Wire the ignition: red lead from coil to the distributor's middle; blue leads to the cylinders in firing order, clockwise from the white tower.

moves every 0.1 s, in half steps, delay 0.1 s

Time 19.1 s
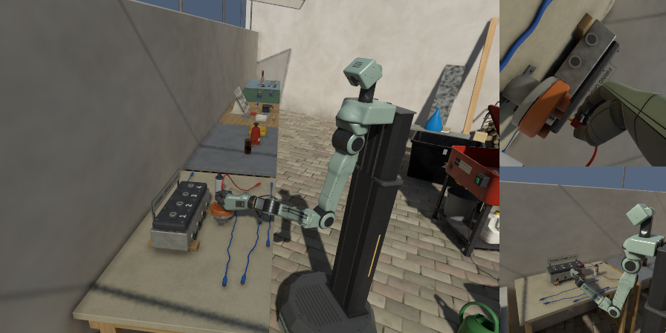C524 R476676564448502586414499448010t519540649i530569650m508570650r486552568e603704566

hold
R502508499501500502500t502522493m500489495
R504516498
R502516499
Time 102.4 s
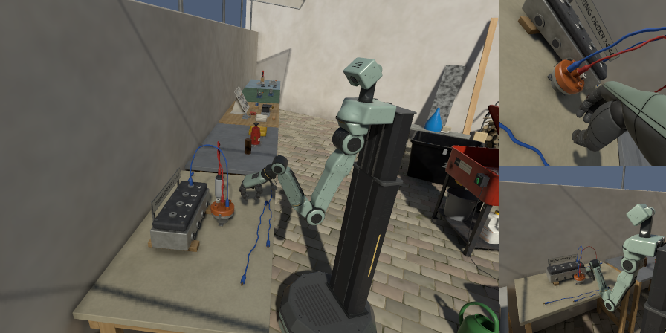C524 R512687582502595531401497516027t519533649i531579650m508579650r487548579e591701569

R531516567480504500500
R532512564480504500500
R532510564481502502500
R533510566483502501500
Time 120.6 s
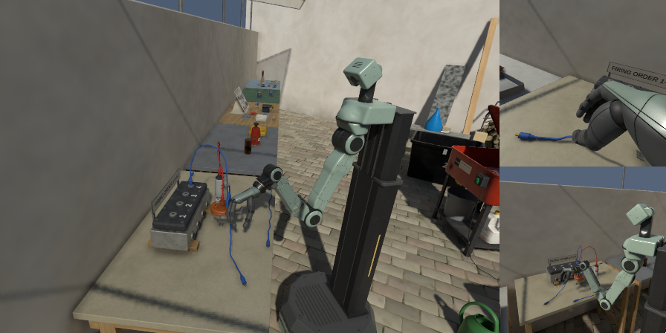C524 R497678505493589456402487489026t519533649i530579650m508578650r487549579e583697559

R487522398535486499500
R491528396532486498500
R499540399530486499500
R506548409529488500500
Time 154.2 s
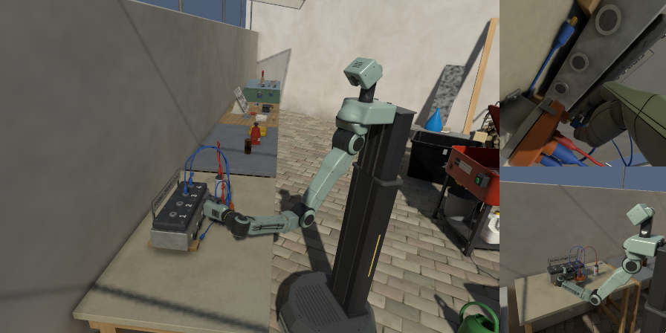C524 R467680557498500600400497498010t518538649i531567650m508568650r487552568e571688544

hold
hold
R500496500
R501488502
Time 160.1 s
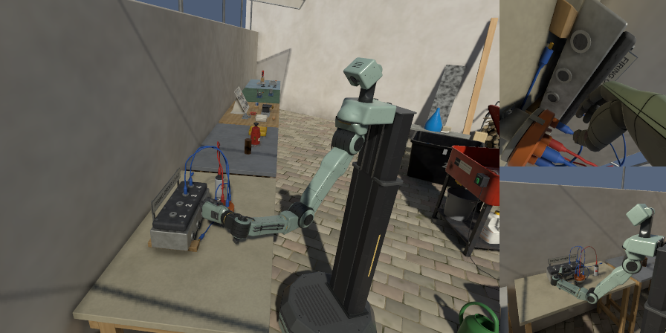C524 R467677545499512599400494500026t518533649i531578650m508578650r487549574e568683537

R502476481463506506500r500500503
R504482480464506508500
R506486480464506508500
R507490481463504506500
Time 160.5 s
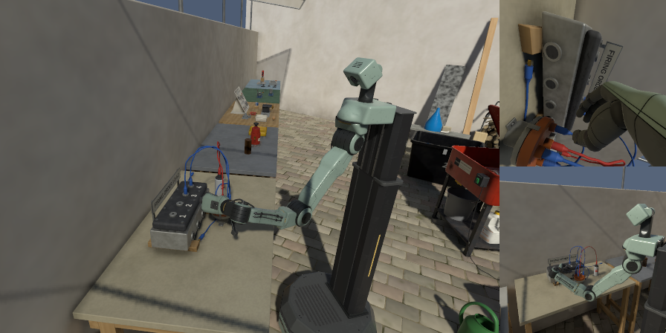C524 R468673540501538592401490505027t519533649i531579650m508579650r487549579e564679534

R508494483463504506500
R508502485465504505500r500500501
R508506485465506505500
R507508488463506506500
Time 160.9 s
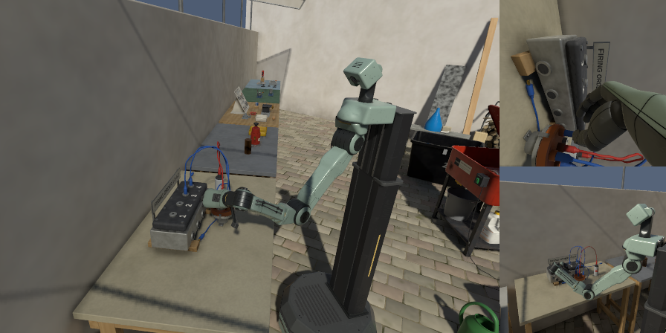C524 R470673536501562578401488512027t519533649i531579650m508579650r487549579e562677534

R507510492462504504500
R509516496464504504500
R508518498464504504500
R508520498464502504500
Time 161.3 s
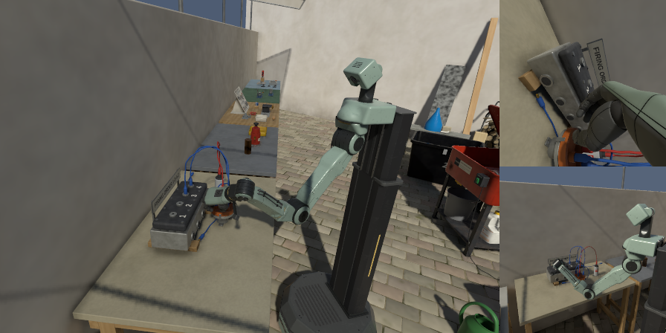C524 R472677533501581558402488518027t519533649i531579650m508579650r487549580e562678536

R506520499464502504500
R506524499463502502500
R504526500463502502500
R504528498463502502500
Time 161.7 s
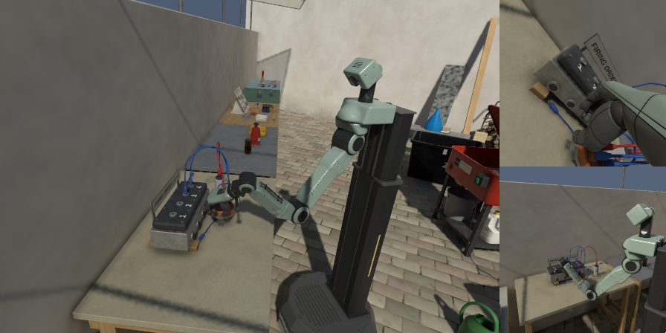C524 R473682531500594534403492523027t519533649i531579650m508579650r487549580e563682542

R504528498465500501500
R504528498471500500500
R503526496476500500500
R503526496482500500500
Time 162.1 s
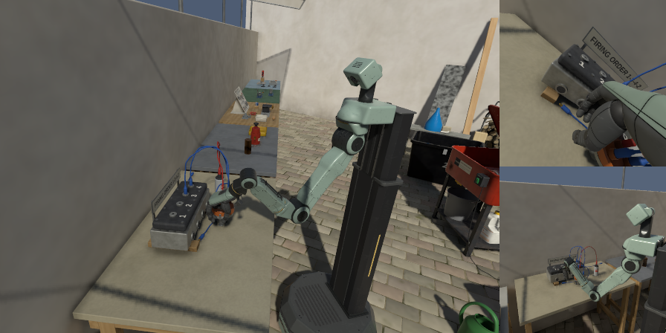C524 R474688530500600509403497524027t519533649i531579650m508579650r487549580e565686549

R502524495491500500500
R501516497
hold
hold
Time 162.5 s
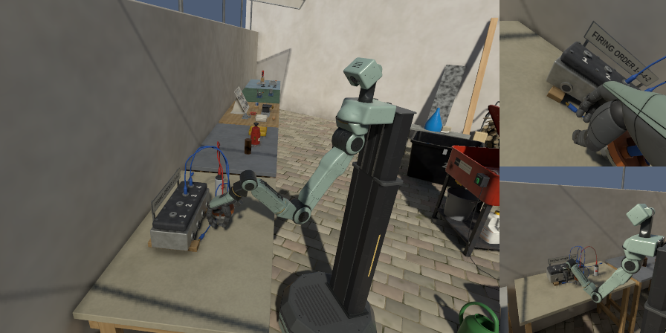C524 R474693528500600500403500525027t519533649i531579650m508579650r487549580e568688552

hold
Rt505502500i500505501m500501501
Rt533516497i502528501m500516505r500499508
Rt556539483i503558491m500545505r498508537
Rt555559463i503575473m499576490r494556562
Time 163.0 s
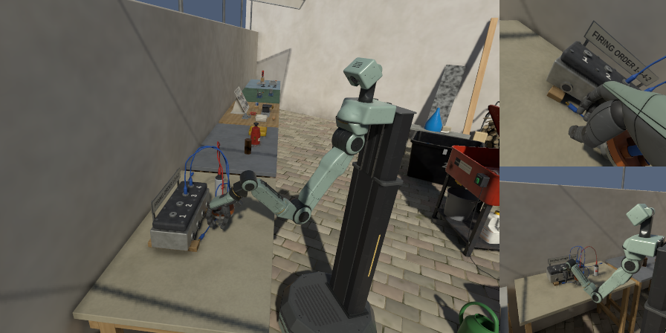C524 R474693528500600501403500525033t541541648i532597651m508589654r487547586e568688552

Rt525567450i501557471m497583469r489617532
Rt493556455i500527482r491607501
Rt487530475i500511491r499561478
R492494502499500503500t491509494i500504497m499513489r502514490
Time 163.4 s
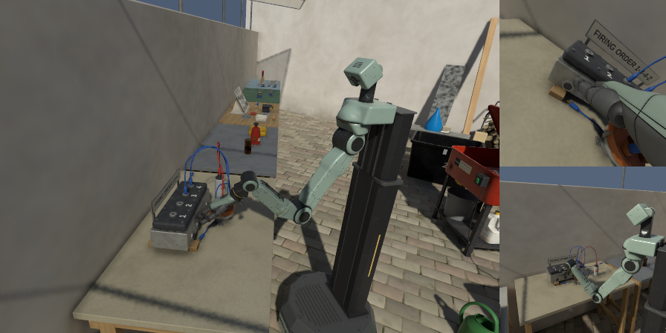C524 R476694528501600501403501524025t578617593i534660627m506664640r476660629e568689552

R488494503t495497507i502498502m500487506r503492506
Rt492486517i502484512m500420506r504435521
Rt481479520i501478514m501386465r507388489
Rt475478514i503482511m501410429r507398441
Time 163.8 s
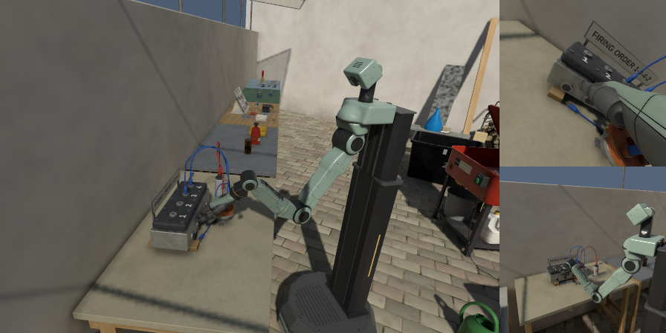C524 R474693528500600500403500525000t563609607i535646638m506582642r483596643e568688552

Rt478486506i502489506r504448433
Rt488494501i501493503
Rt496498500i500495502m500500493
Rt499497501m500500498r500501493
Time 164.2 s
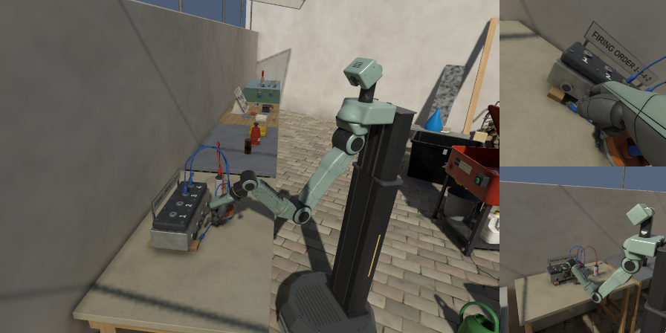C524 R474693528499600500403499524000t542596613i537633644m507548579r487544577e568688552

R497506499t500497501
R493518499r500501496
R489532501
R485540501
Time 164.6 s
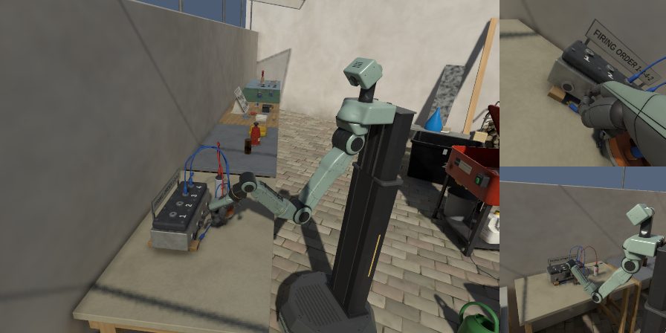C524 R473696528500600500403500524000t542593613i537632645m507548578r487545571e568689552

R484544499
R487546500
R491542500
R496534500
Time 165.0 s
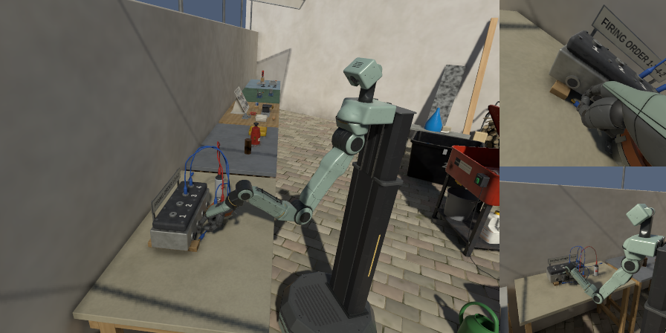C524 R470706528500600500403500524000t542593614i537632645m507548578r487545571e570690553

R498526501
R500520500
R500512500
hold
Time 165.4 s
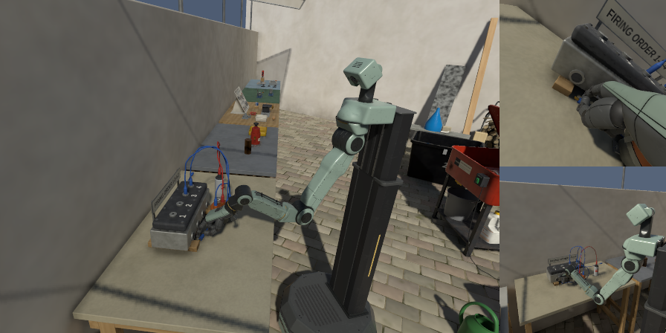C524 R470711528500600500403500524000t542593614i537632645m507548578r487545571e572691554

R506502499
R516500497
R528500494
R537498494
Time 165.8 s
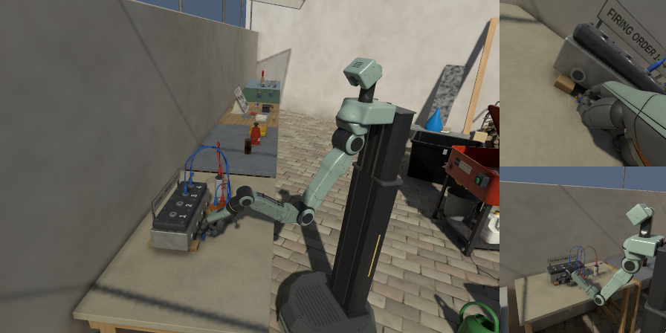C524 R472712528499600500403499524000t542593614i537632645m507548578r487545571e573692555

R539500495
R540500492
R540500492
R540500492
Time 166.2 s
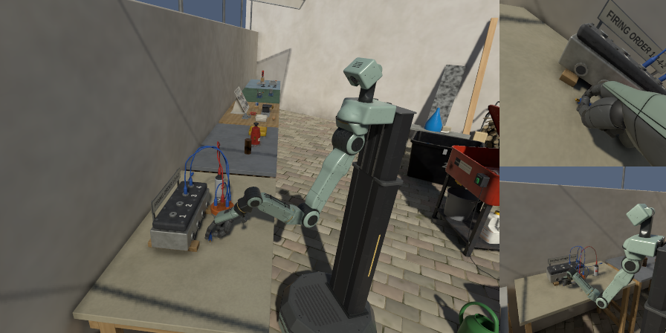C524 R481711526499600500403499524000t542593614i537632645m507548578r487545571e579695555

R539502493
R535500495
R529500495
R522500496
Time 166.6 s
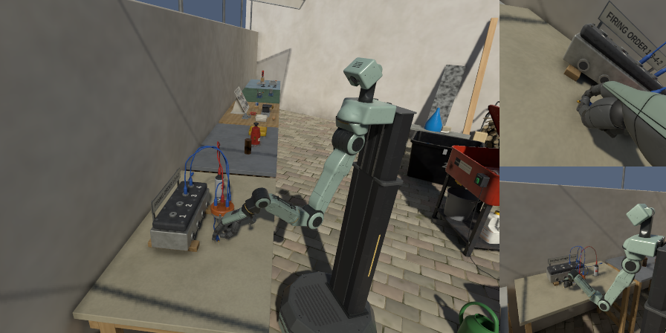C524 R489711525499600500403499524000t542593614i537632645m507548578r487545571e585698556

R510490498499498498500
R494474501499496498500
R481462502500488500500
R474460506502478499500
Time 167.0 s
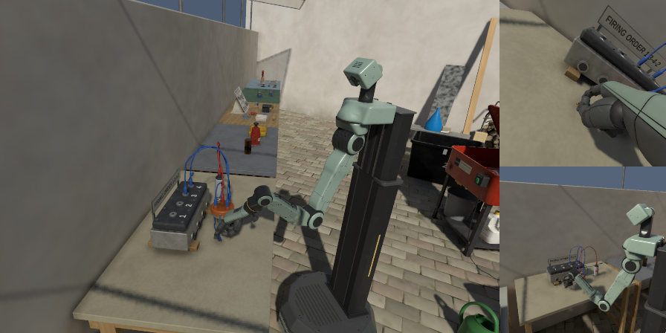C524 R490708525500600500402500522000t542593614i537632645m507548578r487545571e585698556

R471462509502472499500
R470468507499468498500
R473474508497470499500
R475476507498474501500
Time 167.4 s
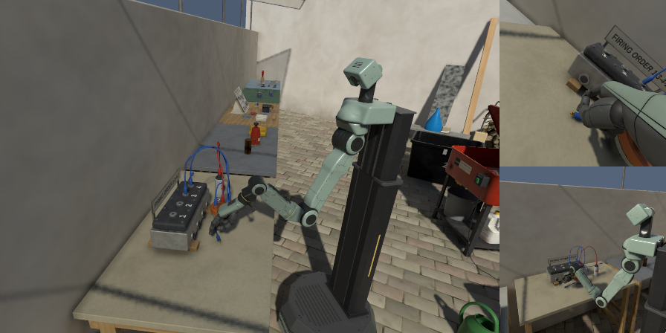C524 R484700526501600500400501500000t542593614i537632645m507548578r487545571e578695556

R478478506500478500500
R480480505500484500500
R485486505500490500500
hold
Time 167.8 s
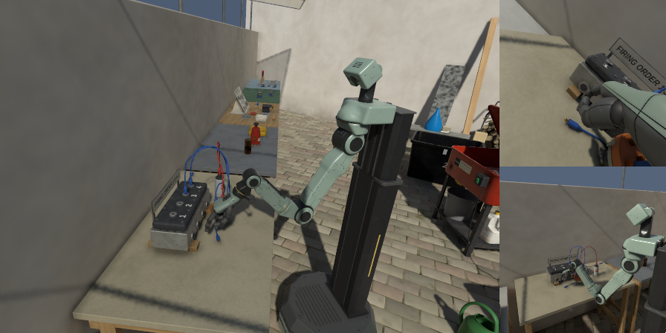C524 R479696527501600500401501485000t542593614i537632645m507548578r487545571e572692558

hold
R502500499
hold
Rt500498502
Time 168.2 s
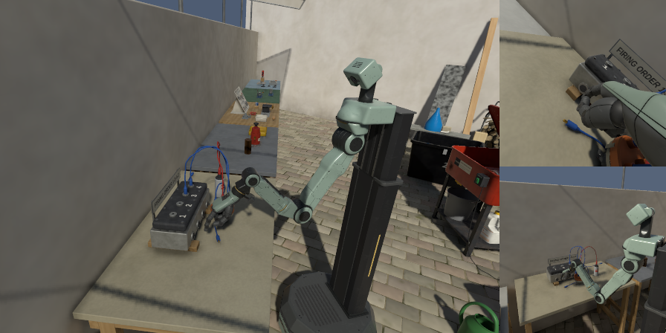C524 R479695527500600500401501484000t542593614i537632645m507548578r487545571e571692558

Rt498482518i498498502m500499514
Rt491445536i496496503m500513547r500501503
Rt486414533i495494504m500550567r500502505
Rt484421516i496495502m502575553r500501505
Rt485446498m501564523r500502505
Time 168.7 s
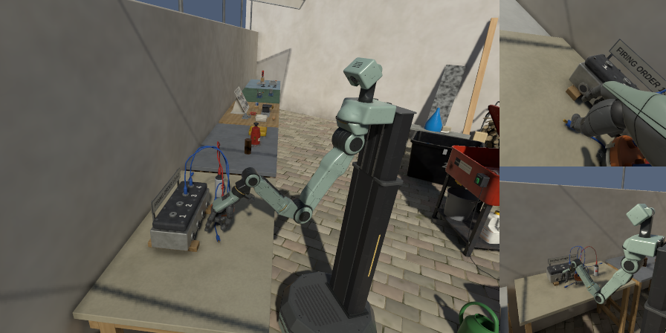C524 R479695527500600500401501484033t534542649i533629648m507561627r487546574e571692558

Rt491474495r500502504
Rm500511499
hold
hold
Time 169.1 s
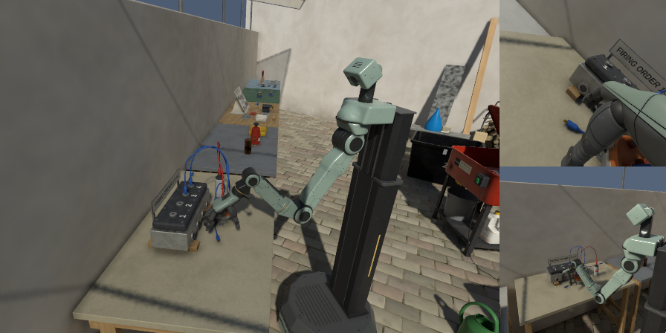C524 R479695527501600500401501484115t520488648i531625649m508624650r487548579e571692558

hold
R496500502500498500500t500505501i500495501m500498500
R494502501t500509501i500491501m500494500
R494502501t500511501i500489501m500491500
R495502503t499511500i500489500m500490500
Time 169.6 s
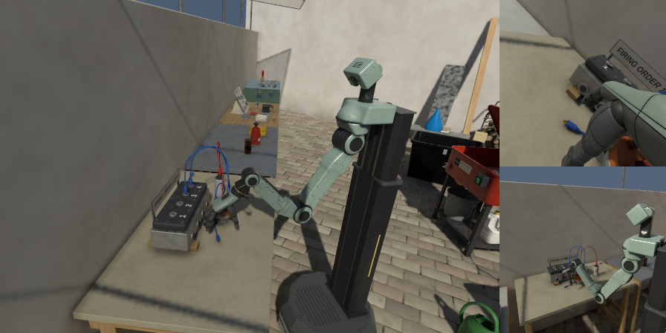C524 R478695528501600500401501484111t520492649i531620650m508623650r487549580e571691558

R495502503t499510500i500490500m500490500
R493502503500498500500t500511500i500490500m500489500
R493502503t500511500i500490500m500489500
R495502503t500511500i500489500m500489500
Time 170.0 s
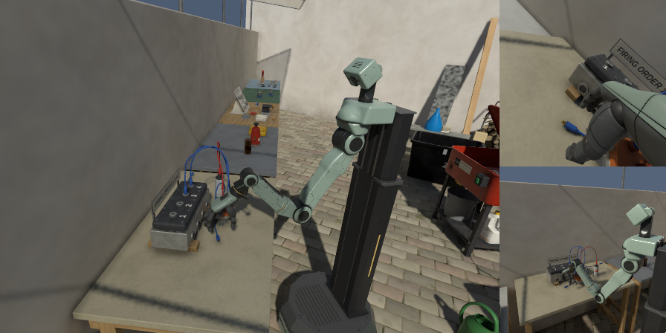C524 R477696528501600500401501483083t519506649i531606650m508610649r487549580e570691558

R495502503t500510500i500489500m500489500
R495500503t500509500i500489500m500489500
R494500501499498503500t500509500i500489500m500489500
R494502501t500509500i500489500m500489500
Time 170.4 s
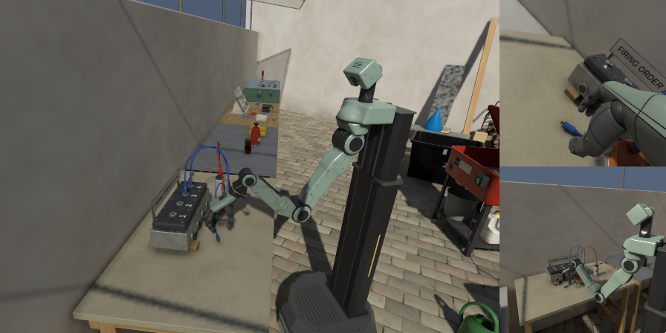C524 R475696529501600500402501483056t519519649i531592650m508596650r487549580e569691558

R495502503500498500500t500509500i500490500m500490500
R495502503t500509500i500495500m500490500
R493502503t500503500i500497500m500495500
R493502503t500504500m500496500
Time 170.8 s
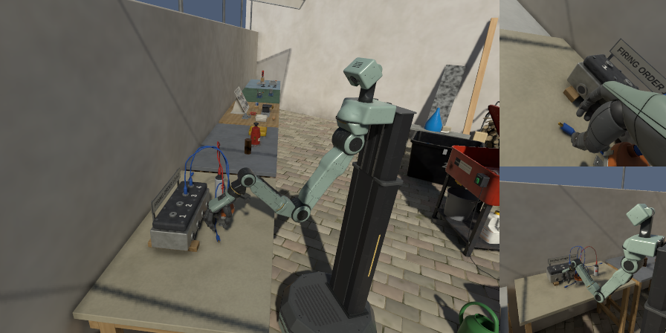C524 R474697529500600500402500481033t519530649i531580650m508582650r487549580e569691559

R494502501500498500500t500506498i499496499m500498499r500500499
R494502501t500501500i500499500m500499500r500500501
R493502503t500505499i500498500m500498500r499500500
R493502503t501512497i499495499m500494498r500500497
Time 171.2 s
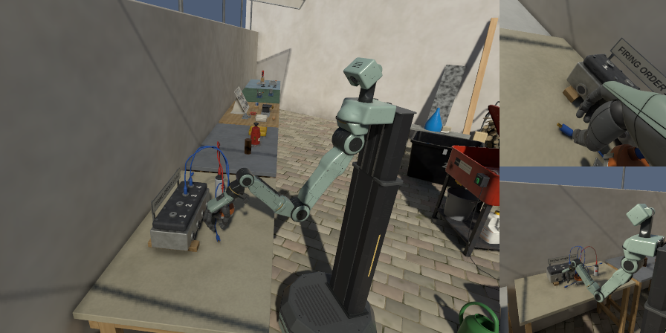C524 R472697529500600500402500480024t520535648i530577649m508578649r487549579e568690559

R495502503t500499500i500501500m501500500r500499500
R495502503500498500500r500500501
R495502503
R495502503t500497501m500502501
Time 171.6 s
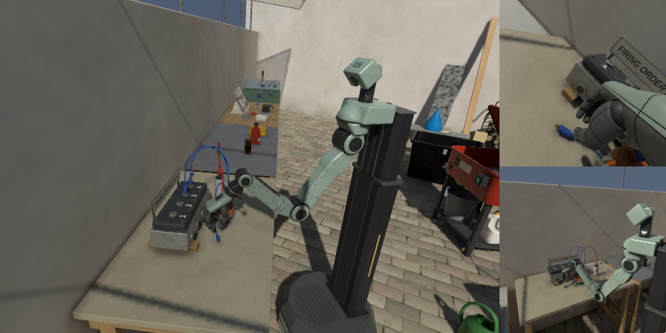C524 R471698530500600500402500480022t520537648i530577649m508577649r487548579e567690559

R494502501
R494502501500498500500
R495502503
R495502503
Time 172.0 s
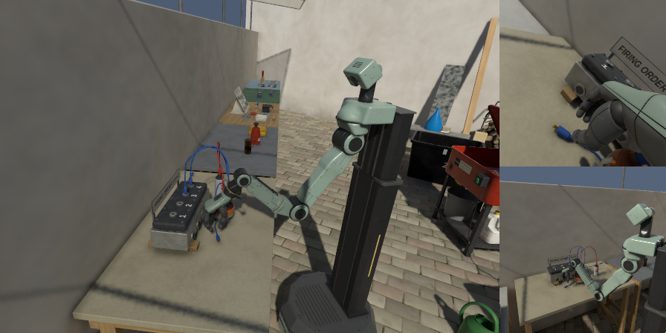C524 R470698530500600500402500479026t519534649i531578650m508579650r486548580e566689560

R495502503
R495500503
R496500502
hold
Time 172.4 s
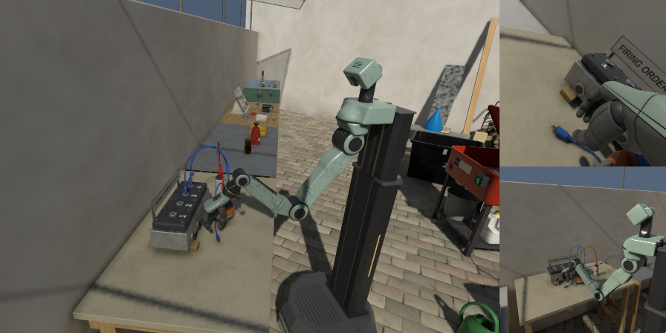C524 R468699531500600500402500479026t519534649i531578650m508579650r486548580e566689560

hold
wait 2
R509518491501498502500
R519538484
R521548484
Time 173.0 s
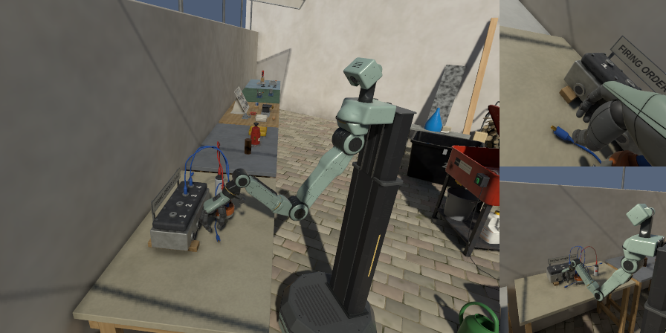C524 R469701530500600500402500478026t519534649i531578650m508579650r486549580e569691560

R515546489
R508538494
R502526499
R500512500
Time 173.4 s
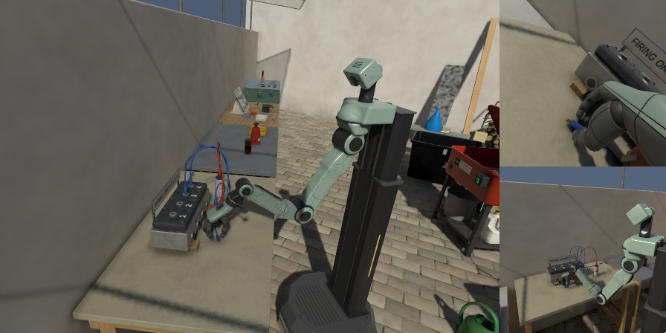C524 R472710528499600500403500478026t519534649i531578650m508579650r486549580e573693560

hold
Rt500502500i500499500m500498500
Rt500505500i500496500m500495500
Rm500495500
